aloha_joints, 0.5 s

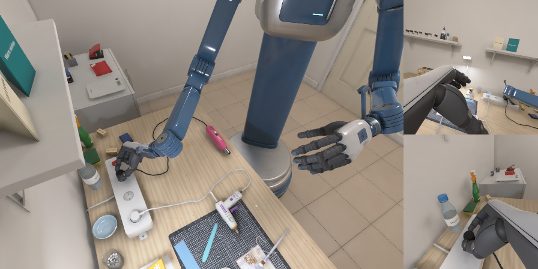R joints 16 17 -8 70 143 82 -30, 738 -601 846, 57 -41 -72, -58 -81 1, 16, tips 23 40 177, 21 91 178, 10 64 89, -14 61 80, -31 60 72. L joints -3 23 -11 117 72 -45 2, 599 59 1089, 3 -83 -56, -91 21 -35, 136, tips 21 15 175, 30 -148 177, 6 -149 178, -18 -150 173, -40 -147 146. Torso joints 608. Camera 1132 -123 1628, -65 -19 -73, -28 96 0
[-0.054, 0.407, -0.190, 2.036, 1.263, -0.789, 0.038, 1.00, 0.021, 0.015, 0.175, 0.030, -0.148, 0.177, 0.006, -0.149, 0.178, -0.018, -0.150, 0.173, -0.040, -0.147, 0.146, 0.283, 0.305, -0.146, 1.214, 2.501, 1.431, -0.528, 0.12, 0.023, 0.040, 0.177, 0.021, 0.091, 0.178, 0.010, 0.064, 0.089, -0.014, 0.061, 0.080, -0.031, 0.060, 0.072, 0.608]

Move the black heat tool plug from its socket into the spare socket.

[-0.053, 0.406, -0.190, 2.035, 1.263, -0.789, 0.038, 1.00, 0.021, 0.015, 0.175, 0.030, -0.148, 0.177, 0.006, -0.149, 0.178, -0.018, -0.150, 0.173, -0.040, -0.147, 0.146, 0.287, 0.298, -0.147, 1.183, 2.493, 1.411, -0.511, 0.01, 0.024, 0.066, 0.169, 0.025, 0.065, 0.170, 0.009, 0.064, 0.089, -0.014, 0.061, 0.080, -0.031, 0.060, 0.072, 0.608]
